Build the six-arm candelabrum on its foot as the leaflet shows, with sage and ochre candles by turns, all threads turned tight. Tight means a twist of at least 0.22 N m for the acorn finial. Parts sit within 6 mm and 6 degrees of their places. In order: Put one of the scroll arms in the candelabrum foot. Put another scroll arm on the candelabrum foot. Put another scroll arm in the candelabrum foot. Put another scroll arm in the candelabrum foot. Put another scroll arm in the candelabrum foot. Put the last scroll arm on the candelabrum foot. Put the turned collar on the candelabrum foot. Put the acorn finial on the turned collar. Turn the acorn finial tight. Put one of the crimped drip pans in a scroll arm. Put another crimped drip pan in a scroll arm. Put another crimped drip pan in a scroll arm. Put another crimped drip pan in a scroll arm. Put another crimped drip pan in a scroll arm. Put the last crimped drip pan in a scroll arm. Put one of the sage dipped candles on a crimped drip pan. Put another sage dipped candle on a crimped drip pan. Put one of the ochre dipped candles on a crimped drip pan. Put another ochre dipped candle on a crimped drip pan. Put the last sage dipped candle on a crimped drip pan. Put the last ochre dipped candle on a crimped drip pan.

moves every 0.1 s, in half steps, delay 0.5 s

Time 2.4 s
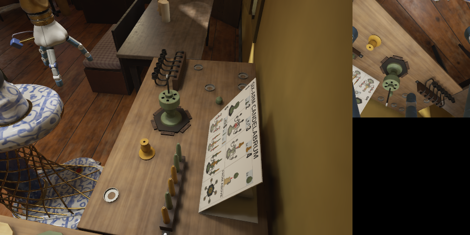C547 R404603406500600500490500599142t500418647i571541647m429541647e324530409

hold
R504500504t500506500i495497500m505497500
R507502513500502500500t500512500i490494500m510494500
R514506523500504500500i490494500m510494500
R520510532500506500500t500509499i491495499m509495499
R527518540500506500500t500506500i491495500m509495500
R532524549500508500500t500506500i490495500m510495500
R536530555500508500500t500506500i490494500m510494500
R536536557502510500500t500507500i490494500m510494500
R535538559502510500500t500507500i490494500m510494500
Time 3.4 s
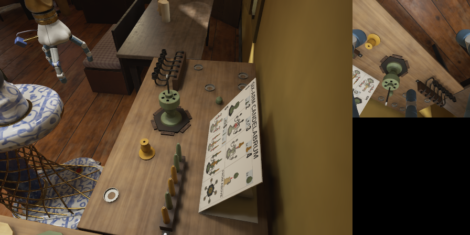C547 R406604410500600500491500600125t500429647i561535647m439535647e326530409

R535540559502510500500t500508500i490494500m510494500
R538540557500508500500t500508500i490494500m510494500
R538542557500508500500t500509500i490494500m510494500
R536542557502510500500t500509500i489494500m511494500
R536542557502510498500t500509500i489494500m511494500
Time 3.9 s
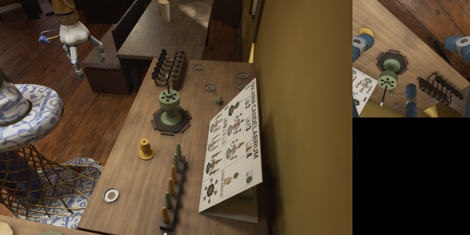C547 R415611423499600500499500600097t500439647i547527647m453527647e336530413

R536542557500510498500t500512500i490494500m510494500
R536542557500510500500t500512500i495497500m505497500
R536542555502508500500t500512500i496498500m504498500
R536544555502508500500t500509500i499499500m501499500
R534544555502510498500t500509497i486492495m514492495
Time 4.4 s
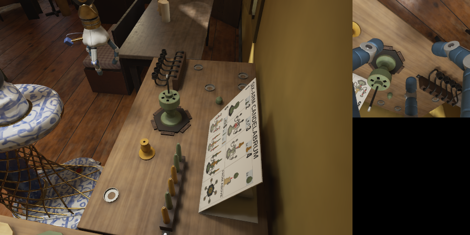C547 R425622438498600500508500600066t500452647i533519647m467519647e350534420

R534544555500510498500t500502500i499499500m501499500
R534542555500508500500t500504499i495497498m505497498
R536544555500508500500t500513496i488493494m512493494
R536544555502508500500t500502501i504502501m496502501
R536544555502510498500
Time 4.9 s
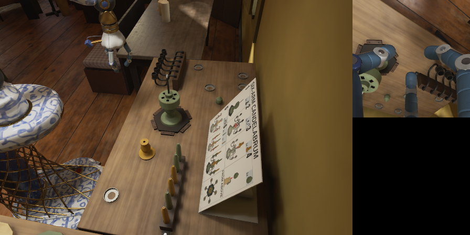C547 R435634453497600500516500599043t500469647i525514647m475514647e364540429

R536544555502510498500
R536544557500510500500t500497501
R536542555500508500500
R536542555500508498500
R534540555502510498500
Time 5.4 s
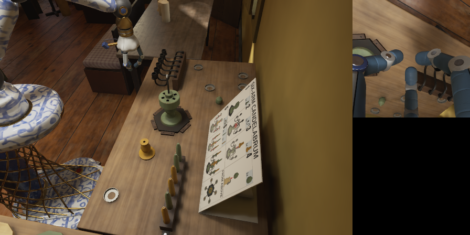C547 R444645467497600500524501597023t500478645i516509644m484509644e376551438

R534538553502510500500
R532534547502508500500
R527528540500506498500
R520520530500506498500
R514514521
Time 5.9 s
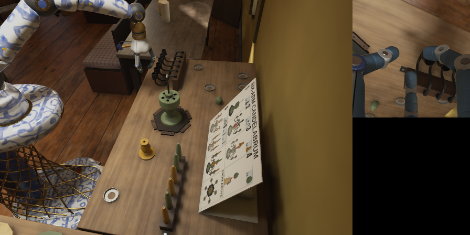C547 R454656482497600500532501595038t500473647i524513646m476513646e386567448

R509508513
R504502506
hold
hold
R500502500
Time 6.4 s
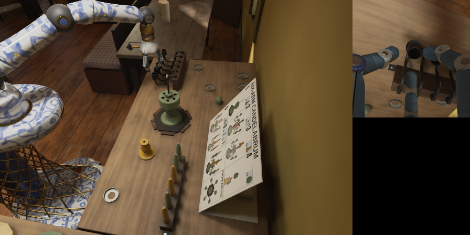C547 R461664492496600500538501592038t500473647i524513646m476513646e393584454

R502514500
R504528500
R504540500
R504544500502500500500
R502542500
R500534500
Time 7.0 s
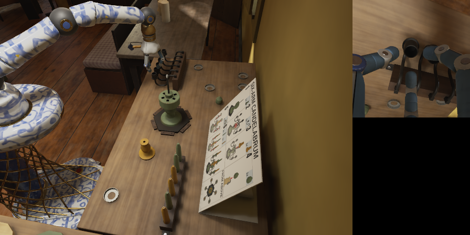C547 R462664494497600500538501592038t500473647i524513646m476513646e394588455

R498520500
hold
hold
hold
hold
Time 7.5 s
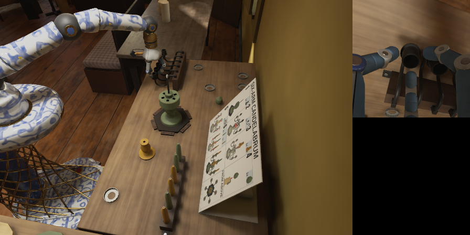C547 R462674494496600501538500592038t500473647i524513646m476513646e396593455

Rt500503500i498499500m502499500
Rt500509500i493496500m507496500
Rt500503499i497499499m503499499
Rt500510496i487493495m513493495
Rt500503500i497499500m503499500
Ri498499501m499500501
Rt500503499i496498499m505497498
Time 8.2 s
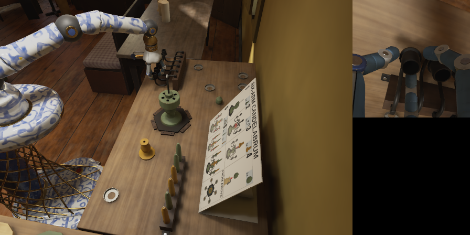C547 R462677494496600501538500592037t500474647i523513646m477513646e396594455

Rt500513493i483490490m518489489
Rt500521487i473484480m528483480
Rt500521487m528484480
R500498500500500498500t500520488m527485481
R500498500498500494500
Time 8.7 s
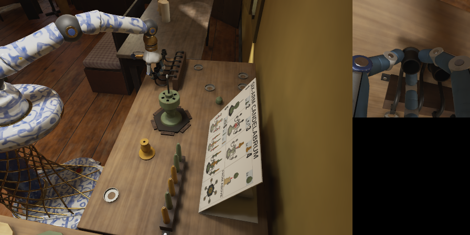C547 R462677494496600501538500592025t500480647i517510646m482511646e396594455

R498496500497500490500
R498494500497500488500
R498490500499500488500
R498476500
R500460500
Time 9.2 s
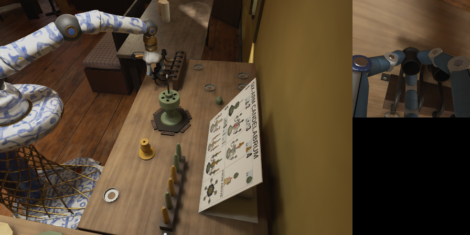C547 R462677494497600501538500592020t500482645i515509644m484509645e396594455

R500448498
R499444492498504500500
R496436472500512500500e481452490
R492430449500520500500
R488426427500528502500
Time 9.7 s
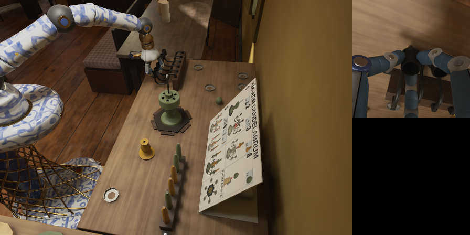C547 R462673494505600500538498592020t500482645i514509644m484509645e392586457

R487430415500532502500
R485438409500536502500
R483446406500538504500
R483458408500536504500
R487470415498534504500
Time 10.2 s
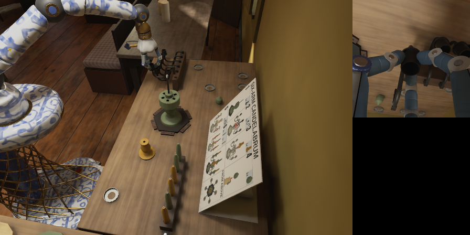C547 R461657487506600499548498588020t500482645i514509644m484509645e388575454

R491492439498524502500
R495508465498514502500
R497512484
R499506492500504500500
R498502498500502500500
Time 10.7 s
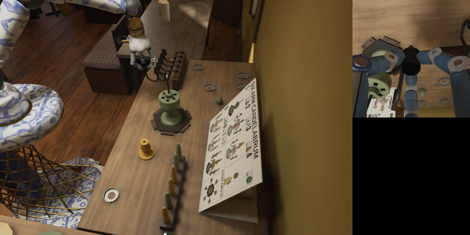C547 R456644463503600499573498568020t500482645i514509644m484509645e381558443

Ri476486483
R500498500
hold
hold
hold
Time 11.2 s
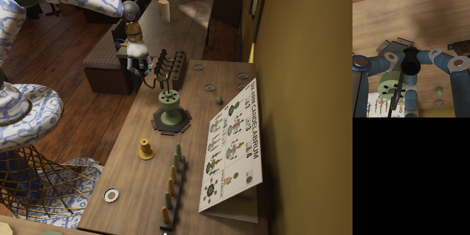C547 R455645456502600499580499560020t500482645i514509644m484509645e380555440

R504506496
R509512493502500502500
R511516491504500504500
R509514491
R506512494
R502510498500500500500
R500508500
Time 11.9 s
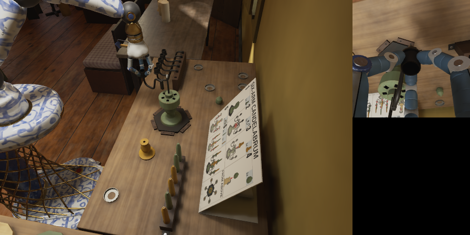C547 R456646455502600498580500560020t500482645i514509644m484509645e380556440

R498506500
R498506500
R500506500
R500508500
R500508500
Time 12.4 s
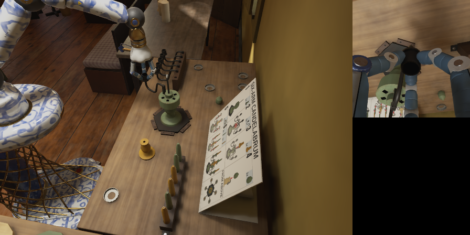C547 R457650454499600500580500560020t500482645i514509644m484509645e383558439

hold
hold
hold
R500508500502500502500
R502518498502500504500
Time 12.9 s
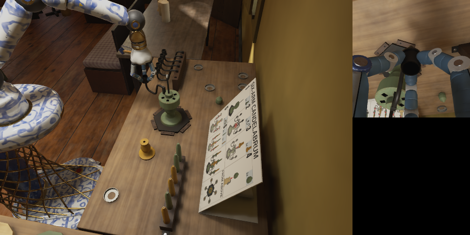C547 R457652454499600500580500560020t500482645i514509644m484509645e384559439

R502524498
R500520498
R500510498
hold
R500500498
hold
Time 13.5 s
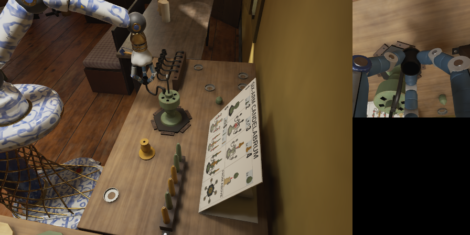C547 R458654454498600501580501560020t500482645i514509644m484509645e385561439

R500500498502500500500t500515492i481489488m522488486
Rt500505498i493496497m508496497
Rt500499500i500501500m499500500
Rt500499500i500501500m499501500
Rt500499500i501501500m498501500
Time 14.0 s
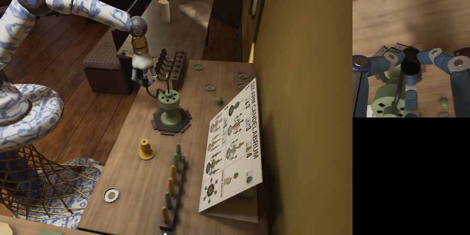C547 R458657454498600501580501560020t500482645i514509644m484509645e386562440

Rt500498500m498501500
Rt500497500i502501500m497501500
Rt500497499i501501499m498501500
Rt500499500i501501499
hold
hold
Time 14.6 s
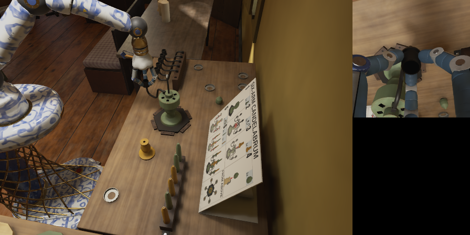C547 R458657454498600502580501560025t500480645i517510645m482511645e387562439

Rt500498500i503501501m498501500
Rt500497501i504502502m498502501
Rt500496501m497502501
R500496500i503502501
R500482500i502501501
R498466502500502500500
R486452503498506500500
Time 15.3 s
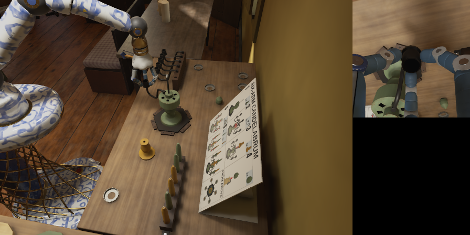C547 R458657454498600502580501560031t500476645i520512645m479512645e387562439

R469450508498512500500
R441470513498524498500
R416500519498534498500
R408530521498538498500
R414552521498536500500e454480524
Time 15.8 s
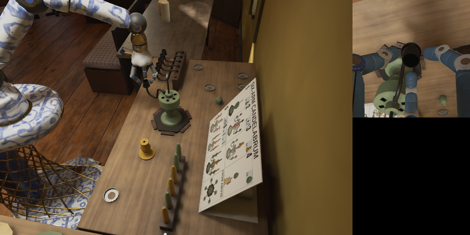C547 R457652454498600502580501559038t500473646i524514647m477514646e386560439

R437556515498526500500e472494526
R459546509498516500500
R480526502500508500500
hold
hold
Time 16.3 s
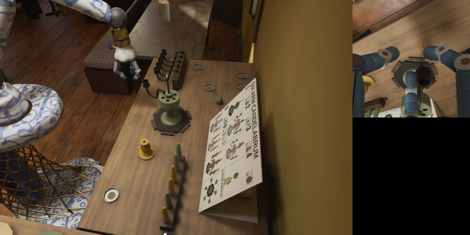C547 R439652458500600501593499537038t500473646i524514647m477514646e372549441

R500500500500500502500
hold
hold
hold
B503501502
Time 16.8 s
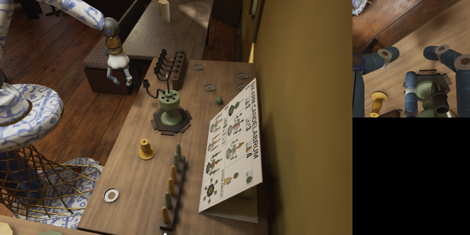C547 R432660460501600500596499526038t500473646i524514647m477514646e368549445

B508504505
B514508508
B520511512
B526513515
B531515518
B535518521
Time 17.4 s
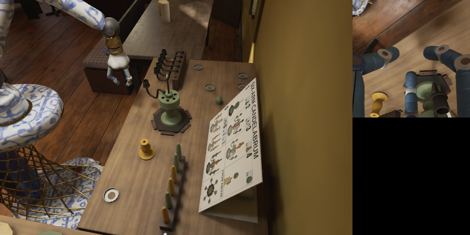C547 R432660460500600500596500526038t500473646i524514647m477514646e369549445

B538520523
B541522525
B544523526
B546524527
B547525528
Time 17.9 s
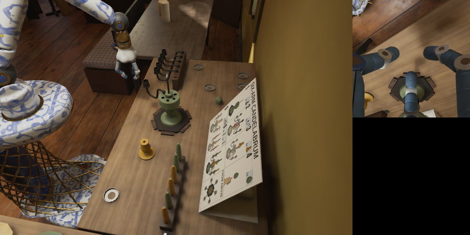C547 R440660473500600500595500531038t500473646i524514647m477514646e378549455

B547525528
B546524527
B544523526
B542522525
B539520523
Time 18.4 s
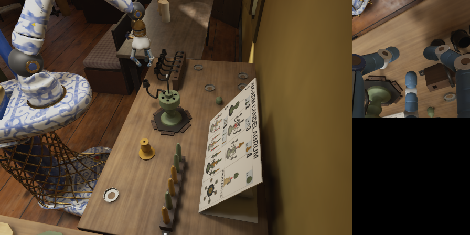C547 R454660499500600500592500540038t500473646i524514647m477514646e394549475

B535518520
B530516518
B525513515
B520510512
B514507508
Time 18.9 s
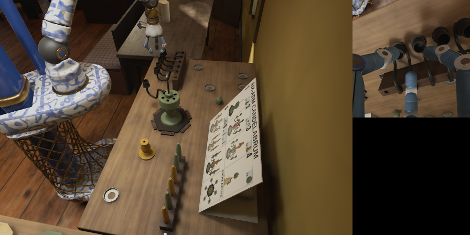C547 R466660528500600500588500548038t500473646i524514647m477514646e409549498

B508504505
hold
hold
hold
hold
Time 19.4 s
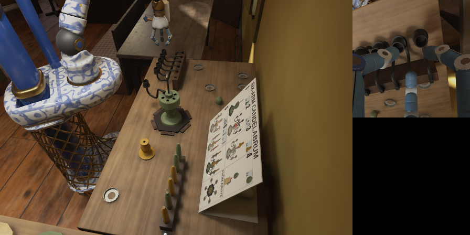C547 R473660547500600500584500554038t500473646i524514647m477514646e417549514

R499512502501500503500
R501524503500500504500
R500530504500500504500
R500528504500500504500
R499516502
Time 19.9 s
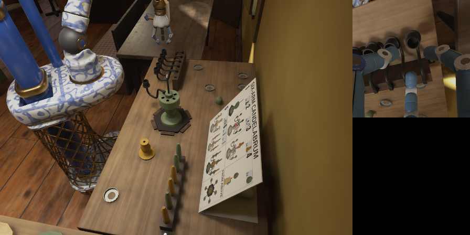C547 R473660549500600500584500554038t500473646i524514647m477514646e418549516

hold
hold
hold
R500512500
R498526499500498500500
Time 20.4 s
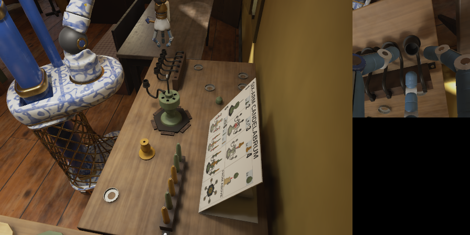C547 R473665550497600500584503554038t500473646i524514647m477514646e421552518

R497536501
R497538501
R500536500
R500530500
R500518500
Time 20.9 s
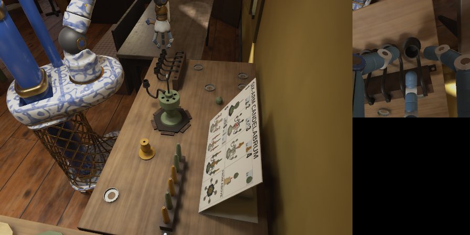C547 R473668550496600500584503555038t500473646i524514647m477514646e422553518

hold
hold
hold
Rt500504501i495497500m504498501
Rt500510501i490494500m509495501
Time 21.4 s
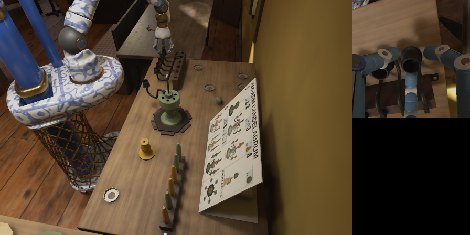C547 R473677551496600500583503555038t500473646i524514647m477514646e425557521

Rt500503499i495497498m504498498
Rt500512495i485491493m515491493
Rt500504500i497498500m501499500
Rt500507498i492496497m509495497
Rt500514494i483491491m518489490
Rt500521488i474485481m528484481
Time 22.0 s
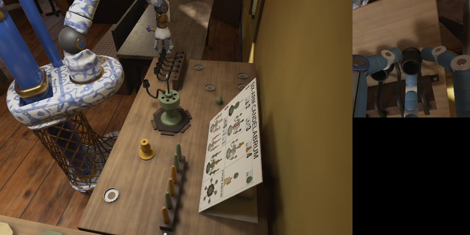C547 R473677551496600500583503555027t500479647i519511647m481511647e425558521

R500500500502500496500
R498498499499500491500i474485482
R498494499498500488500t500520489i474485482m527484481
R497490501498500488500
R500480500497500490500t500521488i473484480m529483479
R500466500
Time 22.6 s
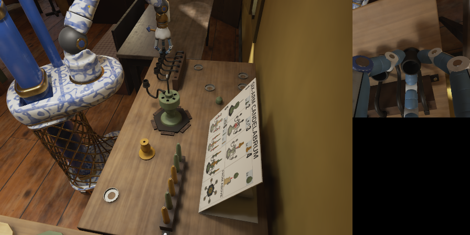C547 R473677551496600500583503555020t500482646i515509646m484510646e425558521

R501452498499498497500
R504442495
R518436482500494500500
R537432463500488500500t500521488i472484480
R554432442500484500500
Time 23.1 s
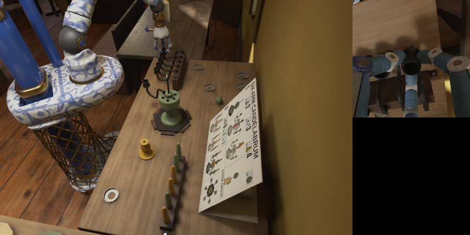C547 R473675551505600499583496555020t500483645i515509645m484510646e421555522

R562438428497480501500
R565448421497476501500
R565456414497474501500m530483478
R563460409500474500500e522494462
R561464408500474500500
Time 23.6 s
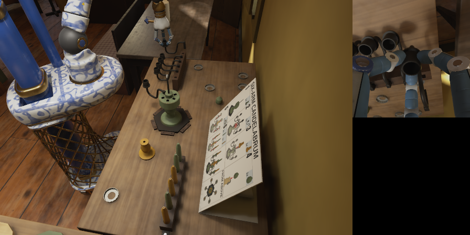C547 R476660547506600500581496559020t500483645i515509645m484510646e418548515

R556468406498472499500
R554470399497470501500
R549472397500470500500
R542476396500470500500
R535478393498470499500
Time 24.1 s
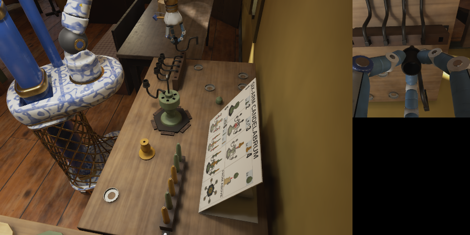C547 R493647525505600500566497575020t500483645i515509645m484510646e423544502

R528478390498468499500
R522480388500468500500
R514482387500468500500
R506486386500468500500
R497488384498466499500
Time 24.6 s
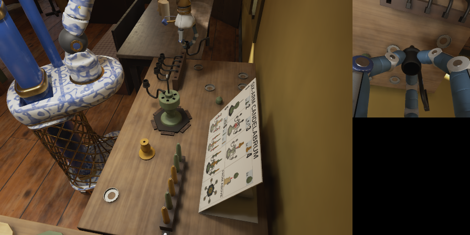C547 R505640502504600501546497589020t500483645i515509645m484510646e430544491

R491488384498466499500
R484490385500468500500
R477494387500468500500e499498461
R470496388500468500500
R462498392498470499500
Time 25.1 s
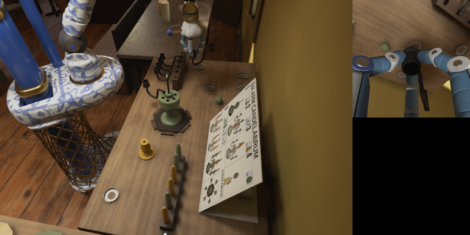C547 R510635469503600502516498599020t500483645i515509645m484510646e433544478

R458502392500470500500
R452506396499470502500
R447510398499472502500
R441512400500472500500
R438516403500474500500
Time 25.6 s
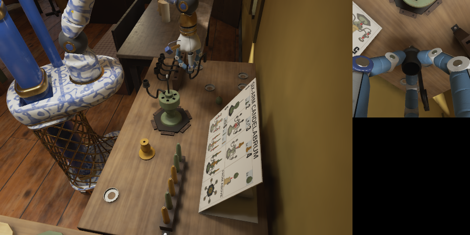C547 R505633440502600502486498599020t500483645i515509645m484510646e433543467

R439526410500476500500
R443536418500478500500
R454540438500482500500
R469536464498490499500e492508467
R486526486498496499500i471485479m531483477e491504475
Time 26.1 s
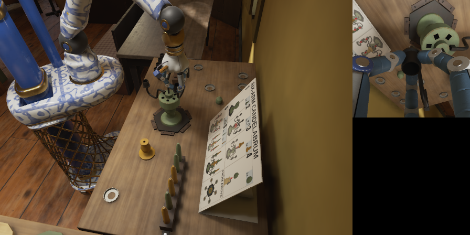C547 R493635415501600503463498593020t500483645i515509645m484510646e430543455

R496514494e492502484
R499506497
hold
hold
hold
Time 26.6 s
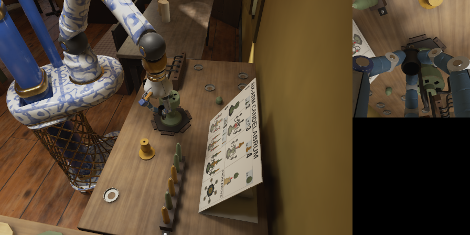C547 R478644395501600503445498584020t500483645i515509645m484510646e428545445

hold
R498502506498500499500
R497506512496498500500
R496508516494498500500e490492504
R497508514494500500500e488492502
R497508507
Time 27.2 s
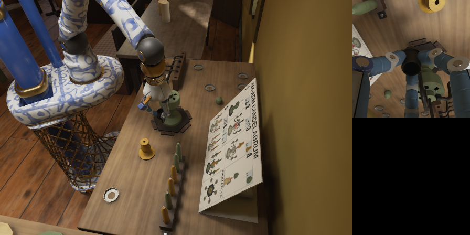C547 R477647394501600502445498584020t500483645i515509645m484510646e427545442

R498510504
R499510502
R500508500
R500506500
R500508500
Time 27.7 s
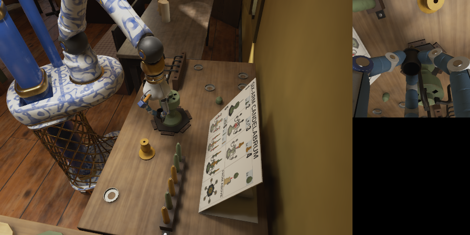C547 R477649396501600498445502583020t500483645i515509645m484510646e425544444

R500508500
R500508500
hold
hold
hold
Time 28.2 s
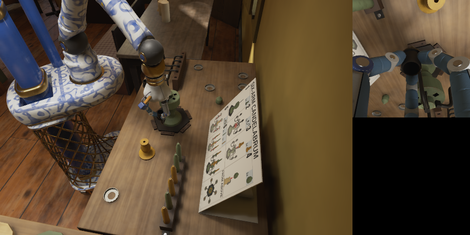C547 R477651397501600498445502583020t500483645i515509645m484510646e426544443

R499508502497500501500
R501518503496500500500
R501522503
R499520502
R499512502
R500504500
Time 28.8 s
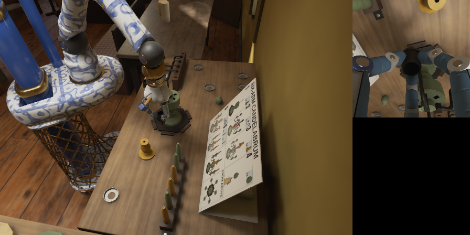C547 R477653397501600498445502583020t500483645i515509645m484510646e426545443

hold
hold
Rt500511495i484492491m517491490
R500500500499500502500t500499500i499500500m501500500
Ri501500500m499500500
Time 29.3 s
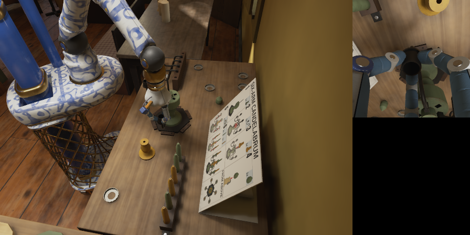C547 R477657397501600496445504583020t500483645i515509645m484510646e428546442

Rt500499500i501501500m499501500
Rt500499499i501501499m499501499
R499498502t500498499i501501499m498501499
Rt500493500i506503500m495502500
Rt500492501i506503501
Rt500494501
hold
